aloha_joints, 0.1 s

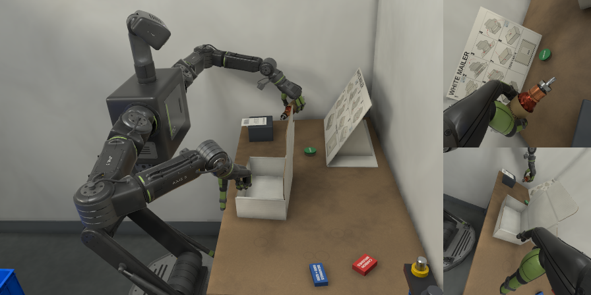R joints 57 84 -56 131 105 -60 -28, 326 -232 182, -1 -1 -100, 33 94 -1, 96, tips 15 -12 123, 24 105 125, 6 106 125, -10 40 66, -22 39 60. L joints 38 89 -48 97 83 -43 -22, 458 513 127, 8 29 -95, -90 44 5, 36, tips 15 -19 124, 23 -70 125, 6 -71 125, -10 -43 55, -22 -42 50. Torso joints 386. Base. Camera 570 -1181 884, -23 85 -48, 97 21 -11
[0.670, 1.547, -0.842, 1.696, 1.448, -0.751, -0.379, 0.38, 0.015, -0.019, 0.124, 0.023, -0.070, 0.125, 0.006, -0.071, 0.125, -0.010, -0.043, 0.055, -0.022, -0.042, 0.050, 0.990, 1.463, -0.983, 2.287, 1.825, -1.043, -0.497, 1.00, 0.015, -0.012, 0.123, 0.024, 0.105, 0.125, 0.006, 0.106, 0.125, -0.010, 0.040, 0.066, -0.022, 0.039, 0.060, 0.386, 0.000, 0.000, 0.000]

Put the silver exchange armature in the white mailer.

[0.658, 1.589, -0.840, 1.914, 1.234, -0.775, -0.022, 0.22, 0.018, -0.061, 0.108, 0.021, -0.047, 0.117, 0.005, -0.051, 0.117, -0.010, -0.043, 0.055, -0.021, -0.041, 0.051, 0.989, 1.465, -0.983, 2.289, 1.825, -1.040, -0.498, 0.99, 0.015, -0.012, 0.123, 0.024, 0.106, 0.124, 0.006, 0.107, 0.125, -0.010, 0.040, 0.066, -0.021, 0.039, 0.060, 0.386, 0.000, 0.000, 0.000]
